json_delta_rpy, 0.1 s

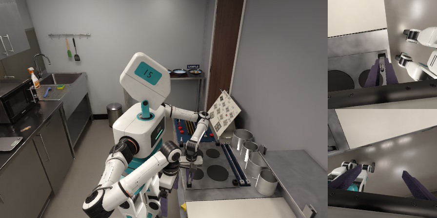R 329 -330 310, 0 0 -100, 0 -100 0, 128. L 337 26 70, -1 0 -100, -92 -39 1, 15. Base. Camera 506 -867 1046, -31 82 -47, 94 35 -1

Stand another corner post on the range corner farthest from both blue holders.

{"left": {"position": {"x": 0.1, "y": 0.0, "z": -4.8}, "grip": 0.00}}
